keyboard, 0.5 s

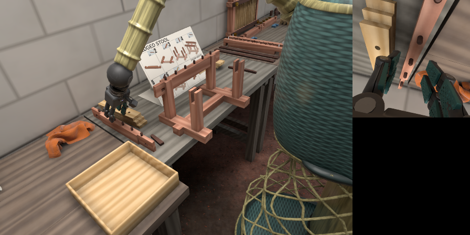R -310 536 810, -36 87 32, -66 0 -75, 50. Base. Camera 1438, -6 59 81, 100 10 0

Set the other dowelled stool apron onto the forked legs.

> f52
